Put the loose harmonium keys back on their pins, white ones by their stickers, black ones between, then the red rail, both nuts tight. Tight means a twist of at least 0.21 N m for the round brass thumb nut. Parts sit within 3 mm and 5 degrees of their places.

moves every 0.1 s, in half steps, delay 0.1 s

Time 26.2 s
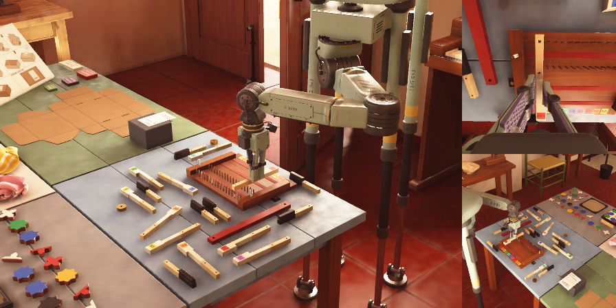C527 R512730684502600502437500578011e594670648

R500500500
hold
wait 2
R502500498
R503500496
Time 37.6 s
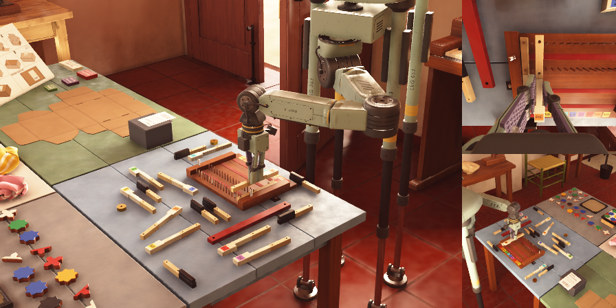C527 R511732684500600500438500578011e594672648

R500510500
R500510500
R500510500
R500510500
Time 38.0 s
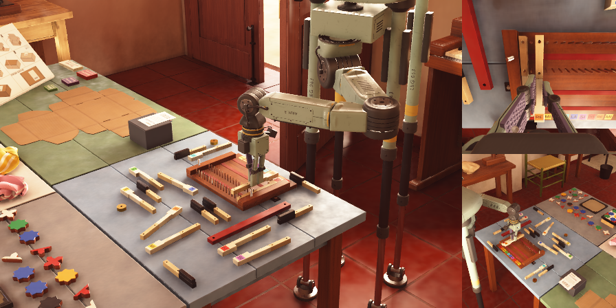C527 R511735684500600500438500578011e594673648

R500510500
R500512500
R500510500
R500506500
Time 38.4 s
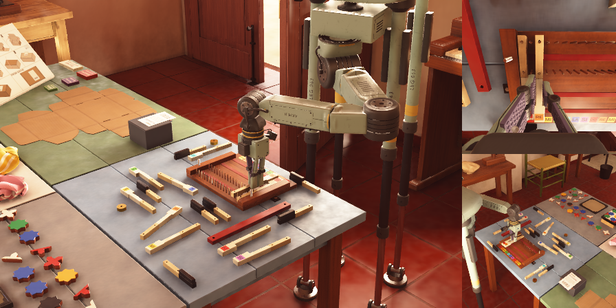C527 R511737684500600500438500578011e594674648

R500504500500500500510
R500502500500500500505
hold
hold
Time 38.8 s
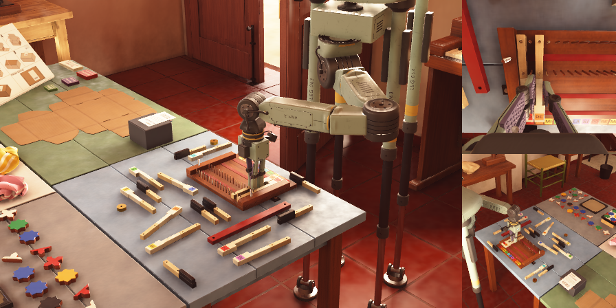C527 R511738684500600500438500578017e594674648

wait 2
R500490500
R500480500
R493460493
R486448484500500500507
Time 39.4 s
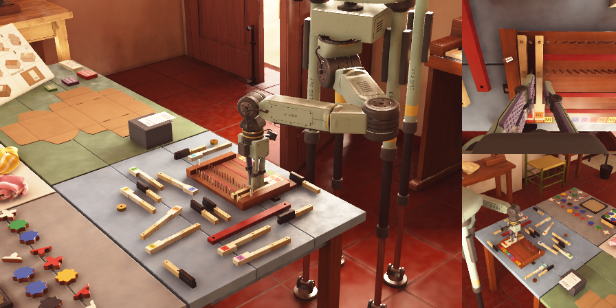C527 R511736684500600500438500578017e594673648

R467456464
R447476444500498500500
R428492424500496500500
R417498411e443506495
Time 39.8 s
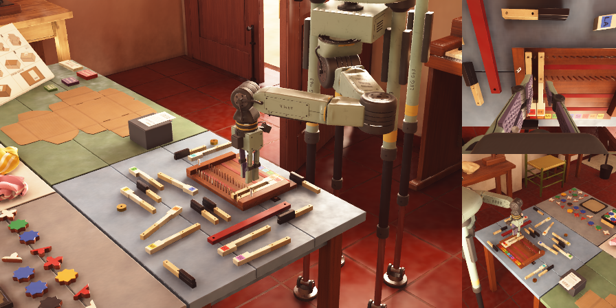C527 R505728678500600500438500578024e590669648

R414500406498496500500
R414502406
R412502406498496502500
R410500404
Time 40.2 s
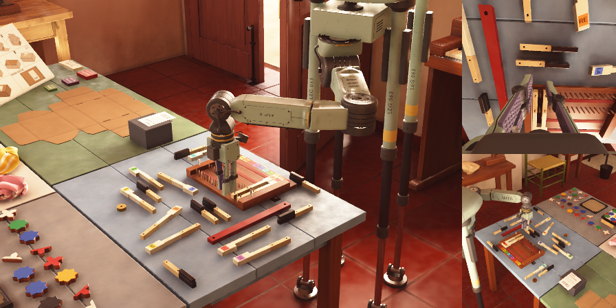C527 R488727659501600501436500577024e577669647

R412502406498496502500
R414502406
R419510411498498500500
R423518415496498500500
